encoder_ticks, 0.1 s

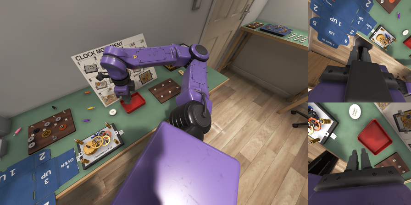R joints 117 77 81 134 65 122 -17, 356 -259 128, 0 1 -100, 54 -84 0, 14. L joints 157 36 58 99 2 -121 92, 406 156 316, 0 0 -100, 0 -100 0, 18. Torso joints 672. Base. Head -59 54. Camera 88 -63 529, 30 -50 -81, -86 -52 0
3383,2927,2974,3569,2787,3437,1853,14,3830,2462,2706,3176,2071,676,3093,18,672,0,0,2048,1378,2662

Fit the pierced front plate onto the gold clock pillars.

3412,3100,2930,3557,2660,3534,1552,53,3830,2461,2705,3176,2071,675,3093,18,672,0,0,2048,1378,2662
